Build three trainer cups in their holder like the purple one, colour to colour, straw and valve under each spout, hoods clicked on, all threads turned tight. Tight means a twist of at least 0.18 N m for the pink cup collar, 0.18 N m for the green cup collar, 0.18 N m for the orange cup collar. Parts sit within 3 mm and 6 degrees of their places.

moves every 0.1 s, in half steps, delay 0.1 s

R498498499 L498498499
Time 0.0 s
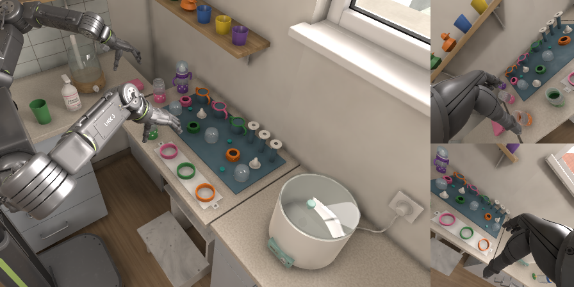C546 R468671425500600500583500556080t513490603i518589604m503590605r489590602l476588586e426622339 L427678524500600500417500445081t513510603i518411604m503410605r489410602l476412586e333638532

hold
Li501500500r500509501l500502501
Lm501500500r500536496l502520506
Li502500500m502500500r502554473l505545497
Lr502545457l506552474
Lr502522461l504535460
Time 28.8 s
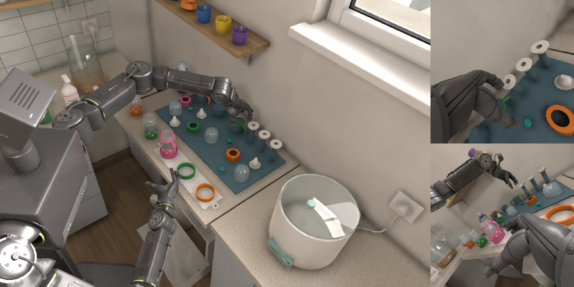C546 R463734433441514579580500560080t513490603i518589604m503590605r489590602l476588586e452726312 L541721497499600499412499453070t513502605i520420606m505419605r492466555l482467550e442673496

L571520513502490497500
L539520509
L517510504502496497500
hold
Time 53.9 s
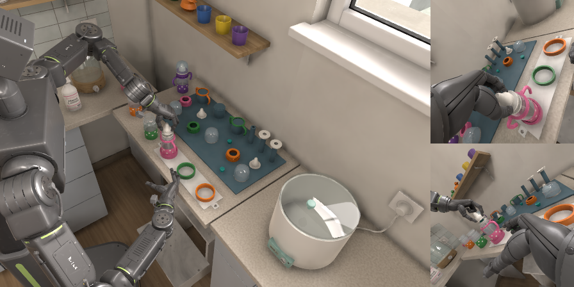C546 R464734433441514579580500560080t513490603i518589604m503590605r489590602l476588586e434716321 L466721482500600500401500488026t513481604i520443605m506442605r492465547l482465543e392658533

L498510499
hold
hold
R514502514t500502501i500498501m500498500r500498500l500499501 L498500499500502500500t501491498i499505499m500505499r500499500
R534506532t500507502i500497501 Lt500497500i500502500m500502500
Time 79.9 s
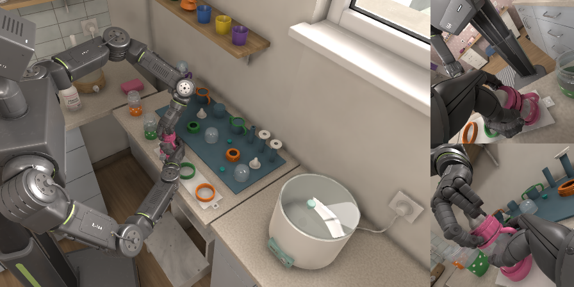C546 R467739481443514581582500557051t514508605i518572605m504572606r490572602l477569592e443722364 L466727482500600500567500575052t520493604i518429605m504429605r492464547l482465543e419654519

Le510496492
hold
hold
Rt499516499i500492500m500496500r501498500 L497498498500506500500t494486499i501506500m502507499
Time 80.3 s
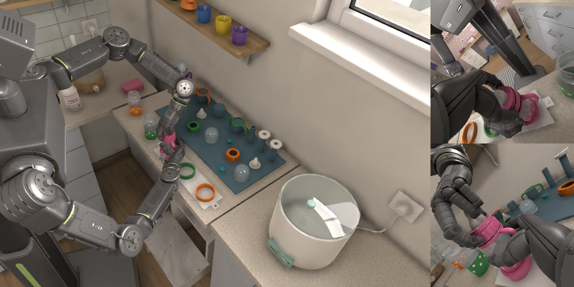C546 R467739480443514581582500557051t514508605i518572605m504572606r490572602l477569592e443722364 L466727482500600500566500575052t518493605i519429605m504429605r492464547l482465543e420653519

Rt500503500i500499500m500499500r500499500 L498498496500508500500t498497500i500501500m500501500
Rt500499500i500501500m500501500r500501500l500501500 Lt500501500i500499500m500499500
Rt500499500i500501500m500502500r500502500l500502500 L498498496t499501500i500498500m500498500
Rt500498500i500502500m500502500r500502500l500503500 Lt498502500i500498500m500498500
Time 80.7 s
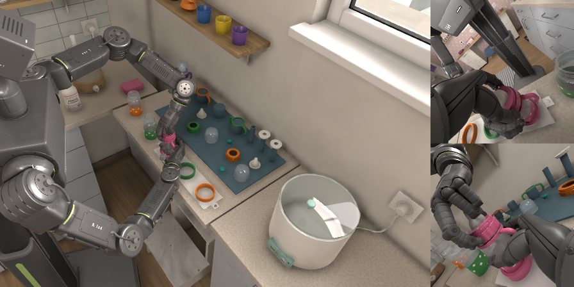C546 R467739481443514581582500558055t514506605i518573605m504573606r490573602l477570592e443722364 L466727482500600500568500573055t521495604i519427605m504428606r492464547l482465543e420653518

R501496496t500498500i500502500m500503500r500503500 L497494498t499502500i500498500m500498500
R512496479t500492499i500507500m500507500r500507500l500507499 L498474499500496500500t497508500i500493500m500493500r500500501l500500501e497482501
R525496459t500489499i500511500m500511500r500510500l500510497 L499448502500486500500t495507500m501493500r500501503l501502502e488466507
R544494433t499491500i500508500m500508500 L499428512500474500500t495505500i501495500r500503504l500501504e476458515
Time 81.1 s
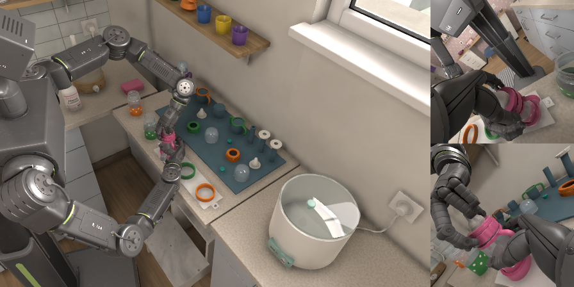C546 R468739478442514580581500559069t513499604i518581606m504580606r490580602l477577591e443721363 L466724482500600500567500574068t517501605i519421605m504422606r492465548l482466544e419651519

R555494414i500503500m499503500l500506498 L500422526500462500500t496501500r500501505l500501503e463462523
R564492399l500504499 L501430546500454500500m501499500
R563492390t500501500 L501444563500452500500t498499500r500500502l500500501
R551492383 L503470576500452500500r500500502l500500501
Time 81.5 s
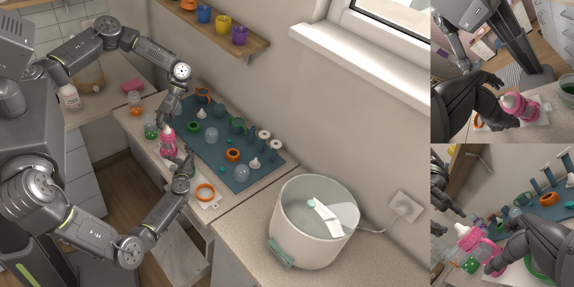C546 R477738465442514580581500559077t512494605i518584606m503584606r490584602l477584588e445720355 L466713487500600500550500587071t514503605i520420605m505419606r492466553l482467547e413646522

R534492376 L503496583500452500500
R516490371e486486405 L504518584500452500500r500500502l501500503e465514520
R503490368 L503530583502452501500e470516516
R494490367502498501500 L501534582502452501500l500500501e474518514
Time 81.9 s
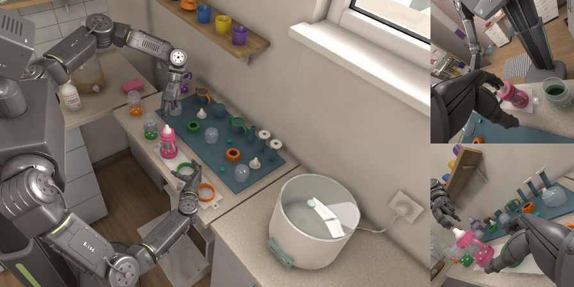C546 R484737444442515580581500558076t513495604i518584606m503584606r490584602l477582589e444719341 L466712501500600500523500597070t513502605i520420605m505419606r492466555l482467549e405647527

R492490367 L502536580502450501500l500500501e477524513
R491490369 L504536582501452498500
R492490375 L504536582501452498500
R493492390502496501500 L503538583501452498500
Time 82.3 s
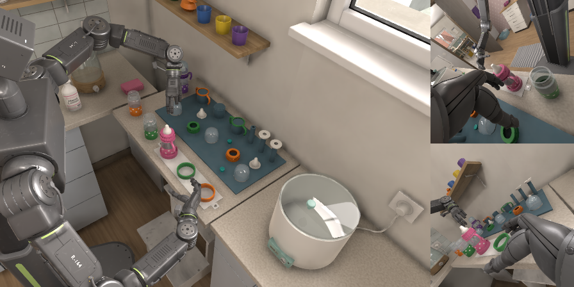C546 R483735422442514580581500559076t513495604i518584606m503584606r490584602l477582589e439715323 L467718516499600500494500600070t513502605i520420605m505419606r492466555l482467550e400650529

R495494410 L501538582501452498500
R497496443e488492478 L504538582503450499500e487538506
R497498472e497492486 L504538582503452499500
L504538582502450501500
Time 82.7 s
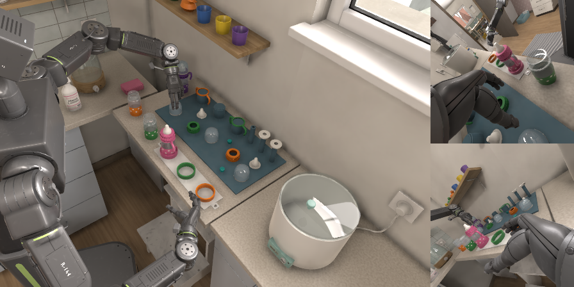C546 R483734407441514579580500560076t513495604i518584606m503584606r490584602l477582589e434711313 L468726532500600500463500593070t513502605i520420605m505419606r492466555l482467550e397657531

L504540582501452498500
L503546572501454498500e501540496
L503548557501458498500e499544494
L500536533503470499500
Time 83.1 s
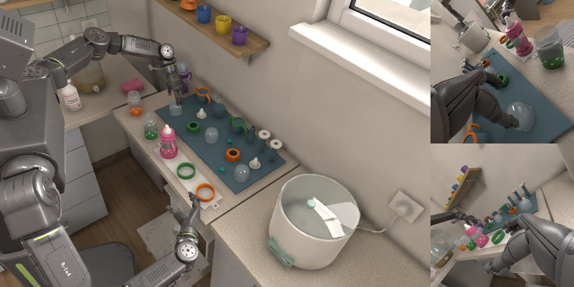C546 R483734407441514579580500560076t513495604i518584606m503584606r490584602l477582589e434711313 L468734545500600499439500579070t513502605i520420605m505419606r492466555l482467550e397663531

hold
L499504502
hold
hold
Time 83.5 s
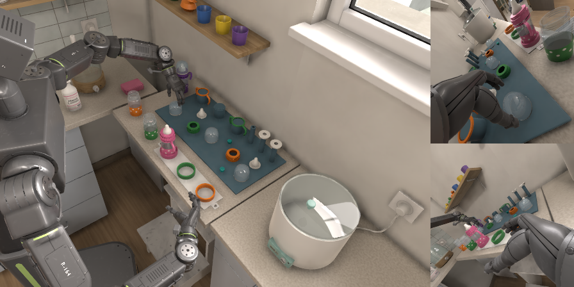C546 R483734407441514579580500560076t513495604i518584606m503584606r490584602l477582589e434711313 L468736547500600500433500575070t513502605i520420605m505419606r492466555l482467550e396665531

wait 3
R498500499
hold
hold
L498524499
L498550499e520544487
L498568499498500499500e525558480
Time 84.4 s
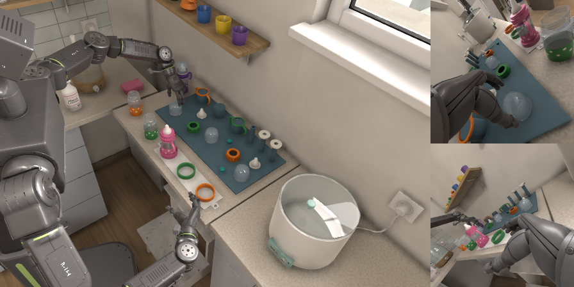C546 R483734407441514579580500560076t513495604i518584606m503584606r490584602l477582589e434711313 L469737547500600500433500575070t513502605i520420605m505419606r492466555l482467550e397666531

R498500499 L498564499e523556479
L497544498
hold
L497504498
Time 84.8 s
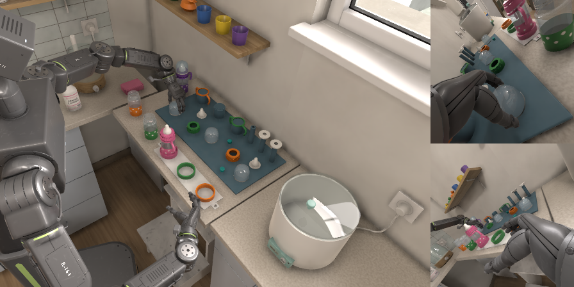C546 R483734407441514579580500560076t513495604i518584606m503584606r490584602l477582589e434711313 L469748547500600499434501575070t513502605i520420605m505419606r492466555l482467550e400674528

hold
hold
Lt500497500i500503500m500502500
L498498499500498500500t500492500i500509500m500508500
Lt500488500i500512500m500511500
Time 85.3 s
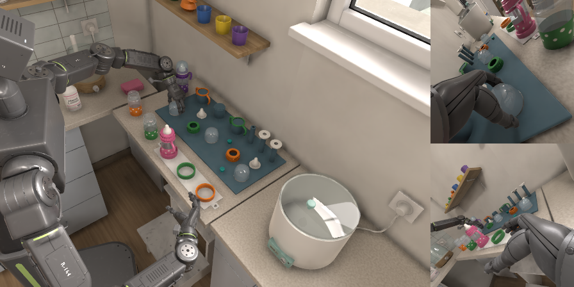C546 R483734407441514579580500560076t513495604i518584606m503584606r490584602l477582589e434711313 L469749547500600500433500575069t513501605i520420605m505419606r492466555l482467550e400675527

Lt500489500i500512500m500511500
Lt500501500i500501500m500512500
L499494497t500494500i499503500m500502499l500500499
L499474494t501480498i499507499m500505498r500500498l500500498
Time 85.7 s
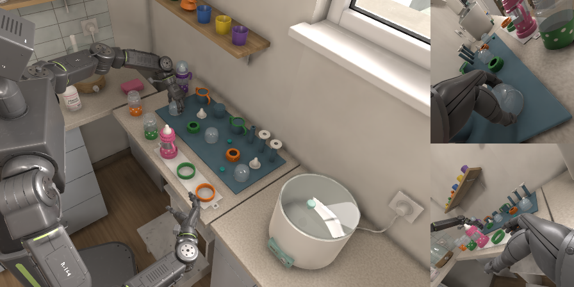C546 R483734407441514579580500560076t513495604i518584606m503584606r490584602l477582589e434711313 L469749547500600499433501574055t513496605i520429605m505429606r492466555l482467550e400675527

L499452487t502466495i499513499m500509497
L495434468t502467494i499515498m500513497r500500497l501500498
L494430443t502468494i499518498m500516497l501500498
L492430418i499519498r500500498
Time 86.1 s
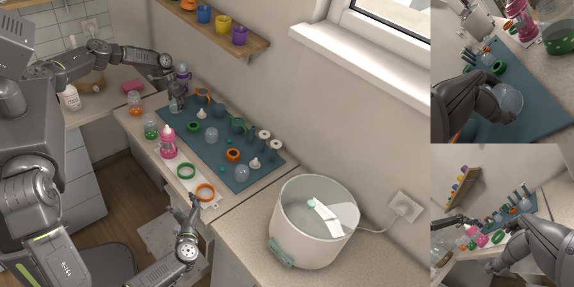C546 R483734407441514579580500560076t513495604i518584606m503584606r490584602l477582589e434711313 L469743545500600500433500574051t513492605i520428605m505428605r492466553l482467549e396671530

L492430399r500500498l500500498e449452519
L492430389i498517498r500500498l500500498
L494428386
L492430385t503469493r499500498l500500498
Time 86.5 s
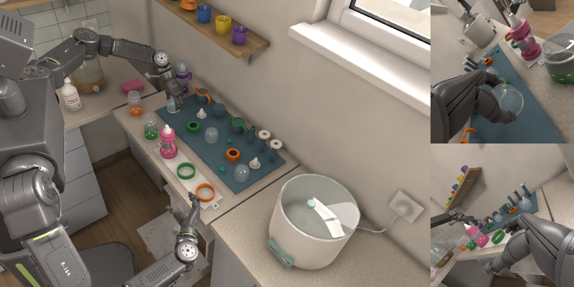C546 R483734407441514579580500560076t513495604i518584606m503584606r490584602l477582589e434711313 L468731530500600501433500574050t512492605i521430605m506430605r492466551l482467546e386662534

L492430385499502502500
L492430385
L492430385r500499499l500499499
Re503500499 L492432385e508474498
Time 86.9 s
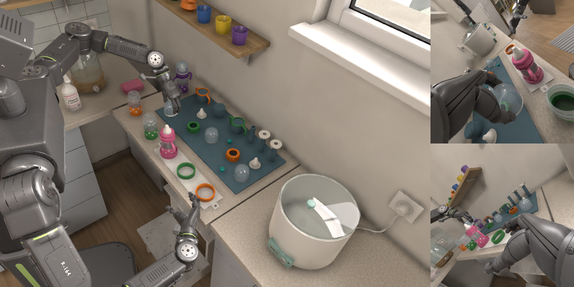C546 R483734407441513579580500560076t513495604i518584606m503584606r490584602l477582589e434711314 L467719511500600501433499574050t512492605i520430605m506430605r491467549l482467544e382658534

L493436387e517470497
L493448395
L494464407r500499499l500499499
L494490429
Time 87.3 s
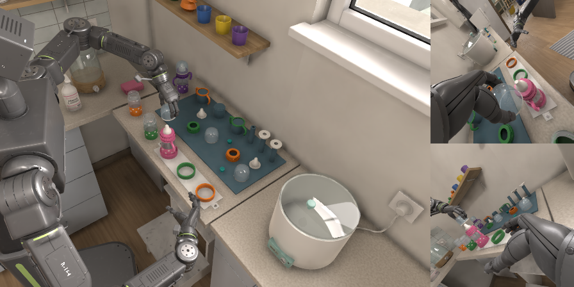C546 R483734407441514579580500560076t513495604i518584606m503584606r490584602l477582589e434711313 L467708492500600501433499574050t512492605i520430605m506430605r492466548l482466544e383653534

L495514449
L495540471
L495554485
L496544495t504469494r500499499
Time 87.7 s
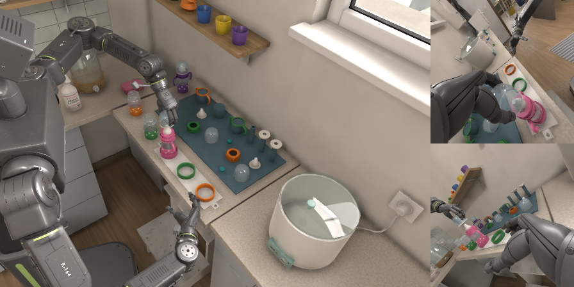C546 R483734407441514579580500560076t513495604i518584606m503584606r490584602l477582589e434711313 L466709482500600500433500574050t512492605i520430605m506430605r492465547l482465543e387653534

L497524498
hold
hold
hold
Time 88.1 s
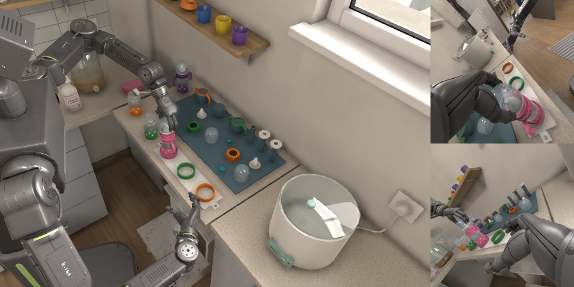C546 R483734407441514579580500560076t513495604i518584606m503584606r490584602l477582589e434711313 L466715481500600500433500575050t513492605i520430605m506430605r492464547l482465543e388655533

hold
hold
hold
L499498502
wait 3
L496512499
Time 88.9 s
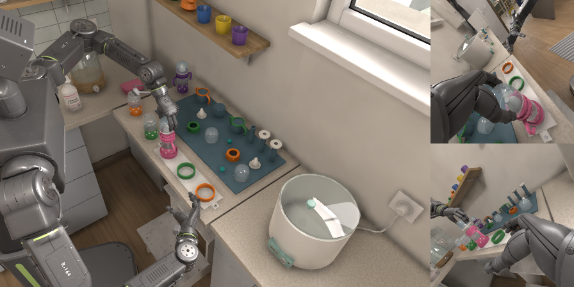C546 R483734407441514579580500560076t513495604i518584606m503584606r490584602l477582589e434711313 L466715482500600500433500575050t514492605i520430605m506430605r492464547l482465543e388655533

L496524499
L496532499t502469493m499514497
L498530499
L498528499
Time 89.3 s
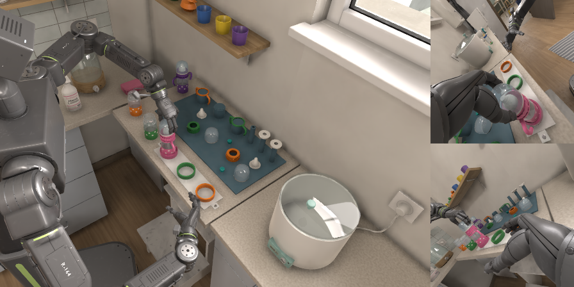C546 R483734407441514579580500560076t513495604i518584606m503584606r490584602l477582589e434711313 L466719482500600500433500575050t514492605i520430605m505430605r492464547l482465543e388656533

L496530499
L497538501
L497544501
L497544501
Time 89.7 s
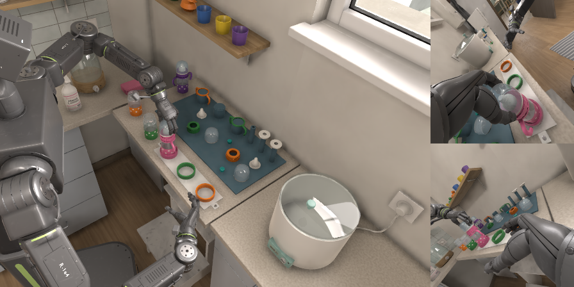C546 R482734407441514579580500560076t513495604i518584606m503584606r490584602l477582589e434711313 L466720481501600500433501574050t513493604i520431605m505432604r492464546l482465543e389657533

hold
hold
L494532501
L494522501
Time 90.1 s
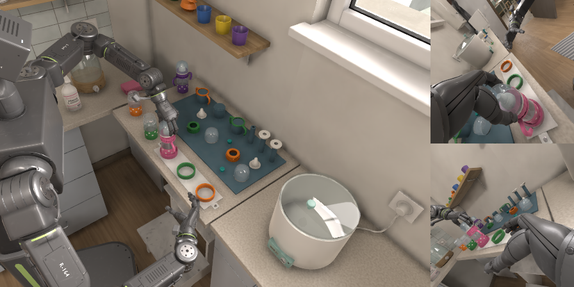C546 R482734407441514579580500560076t513495604i518584606m503584606r490584602l477582589e435711313 L466722481502600499433502574052t514496604i520431605m505432604r492464546l482465543e389658533

L496502502
L494492501
L494484501e498490503
L496484499e497488501
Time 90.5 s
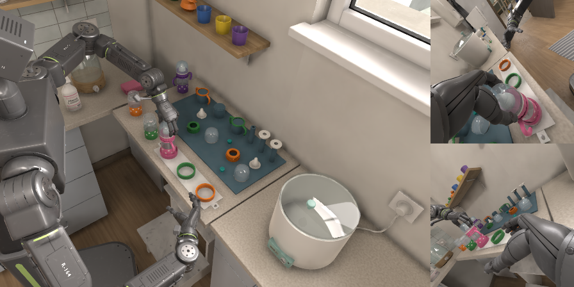C546 R483734407441513579580500560076t513495604i518584606m503584606r490584602l477582589e435711313 L466722482499600500433499575052t514495604i520430605m504431605r492464547l482465543e389658533

hold
hold
hold
hold
L503500499499486502500
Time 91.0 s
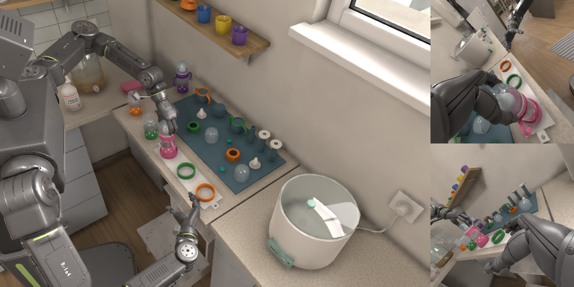C546 R483734407441514579580500560076t513495604i518584606m503584606r490584602l477582589e434710313 L466720482500600500433500575053t514495604i520430605m504431605r492464546l482465543e388656533

L504502501499474504500
L504506501501476503500
L501508498
L498506499500496500500
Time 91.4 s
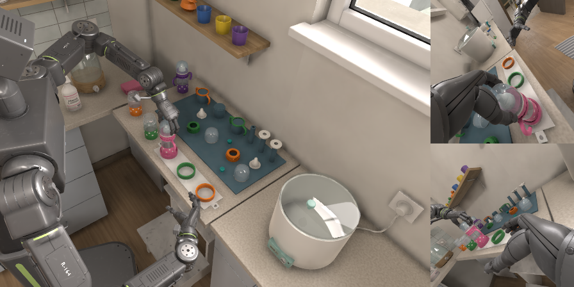C546 R483734407441514579580500560076t513495604i518584606m503584606r490584602l477582589e434710313 L467721482498600500426499567053t514495604i520430605m504431605r492464546l482465543e389656533

hold
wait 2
Lt500474497i499512499m500511498
L497500498500502500500t500491500i500504500m500504500
Lt500501500i500499500m500499500
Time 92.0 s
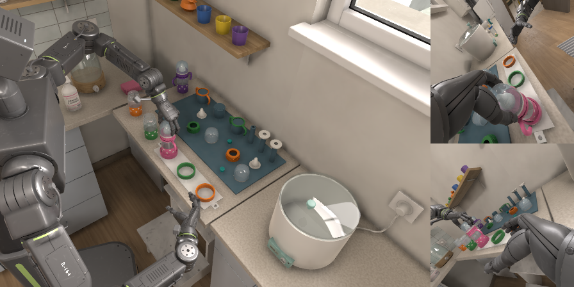C546 R483734407441514579580500560076t513495604i518584606m503584606r490584602l477582589e434710313 L467722482498600500425499566053t514496604i520430606m504430605r492464546l482465543e389656533

Lt500501500i500499500m500499500
L498498499t500501500i500498500m500498500
L498494499t500502500i500498500m500498500
L498468499t500505500i500494500m500494500r500501501l500501501
L498438499t499508500i500490500m501490500r500501503l500500502
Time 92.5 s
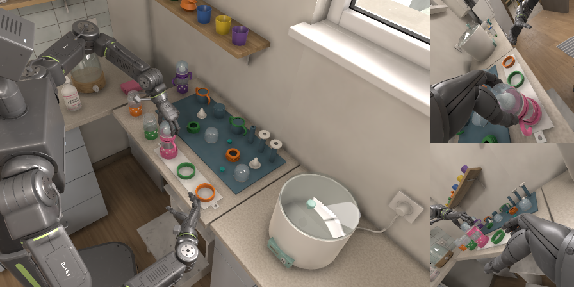C546 R483734407441514579580500560076t513495604i518584606m503584606r490584602l477582589e434711313 L467721482498600500425498566059t514499604i520427606m504428605r492464546l482465543e389656533

L498412499t499509500i500488500m501488500l500502504
L498406499500498500500t499505500r500501506l500501502
L498430499r500500504l501501504
Li499500500r500501502l501501503
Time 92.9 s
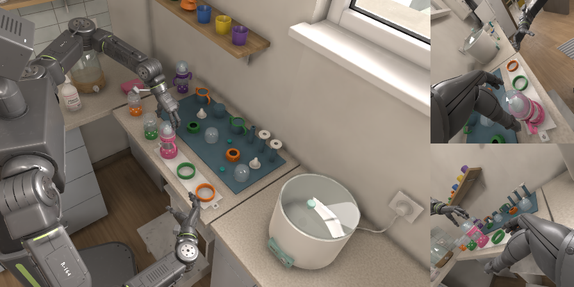C546 R483734407441514579580500560076t513495604i518584606m503584606r490584602l477582589e434711313 L467709482498600500425499566081t513508604i521414605m505416606r492465550l481467546e387653534

L498488499r500500502l501501503
Lt500499500
Ll500500501
Lr500500502 B500500499
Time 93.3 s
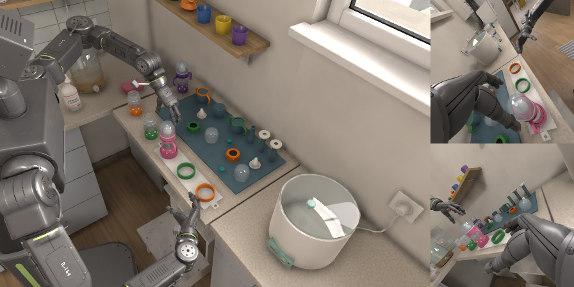C546 R483734407441514579580500560076t513495604i518584606m503584606r490584602l477582589e434711313 L467705482498600500425498566080t513507604i520414605m505415605r492466554l482468549e386652534

B501499491
B504498475
B507497457
B508497443
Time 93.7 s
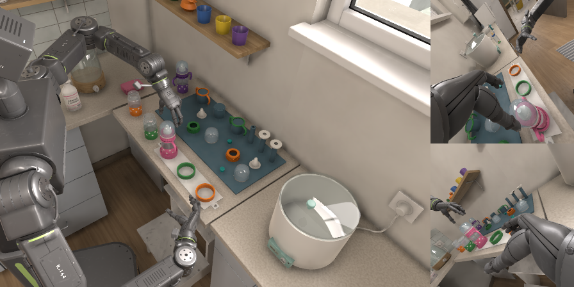C546 R483734402444514582583500556076t513495604i518584606m503584606r490584602l477582589e432711311 L471704478498600500428499569080t513507604i520414605m505415605r492466555l482467550e391652533

B509496434
B510495431
B510495433
B509496440
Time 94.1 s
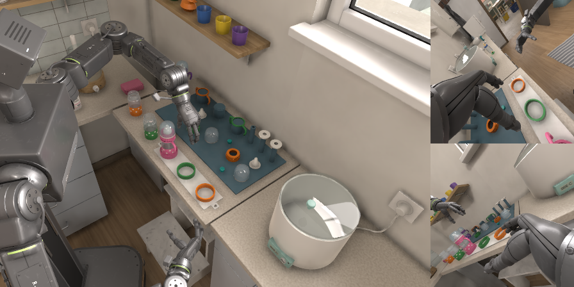C546 R486734380460514591592500540076t513495604i518584606m503584606r490584602l477582589e419711301 L488705456498600500442498581080t513507604i520414605m505415605r492466555l482467550e418652527

B507497452
B505498469
hold
hold
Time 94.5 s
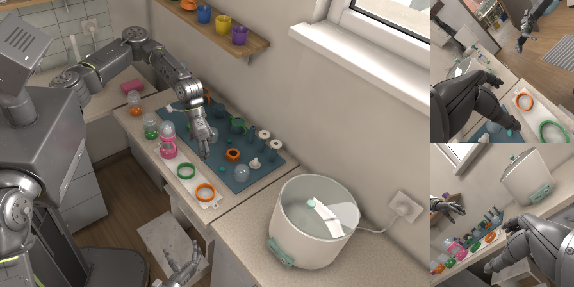C546 R485734365472513595596500528076t513495604i518584606m503584606r490584602l477582589e408710295 L496705441498600501452498588080t513507604i520414605m505415605r492466555l482467550e438652518

hold
hold
hold
R499500502 L497500501i500499500
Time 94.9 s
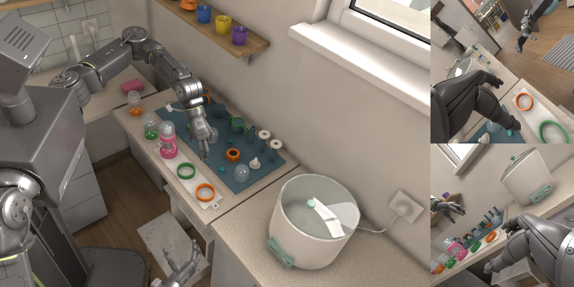C546 R485734366472514595596500529076t513495604i518584606m503584606r490584602l477582589e407711294 L496705442498600500452499588080t513507604i520414605m505415605r492466555l482467550e438652518

R498498525500494500500 L483500518t499494500i500504500m500505500
R496494553500488500500 L466500540i500510500
R497490584500480500500 L447500566t500494500
R495488605498476499500 L434502586500502500500t500495500m500505500
